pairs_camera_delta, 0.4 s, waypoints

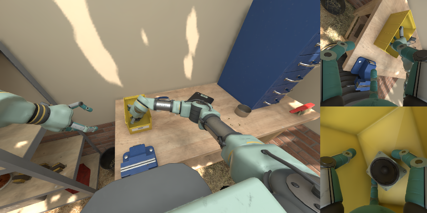R -183 60 750, -41 32 86, 65 76 2, 85, tips 0 -51 147, 42 28 146, -42 28 146. L -318 68 462, 24 28 93, 2 -96 28, 92, tips 0 54 146, 46 -27 147, -47 -27 147. Camera 601, 0 -72 -69

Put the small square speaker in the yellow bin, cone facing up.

R: position x=+1 y=-3 z=-3 grip=+3 thumb thumb_x=+0 thumb_y=-2 thumb_z=+0 index index_x=+3 index_y=-1 index_z=+0 middle middle_x=-3 middle_y=-1 middle_z=+0 | L: position x=+0 y=+0 z=+0 grip=+1 thumb thumb_x=+0 thumb_y=+1 thumb_z=+0 index index_x=+0 index_y=+0 index_z=+0 middle middle_x=+0 middle_y=+0 middle_z=-1
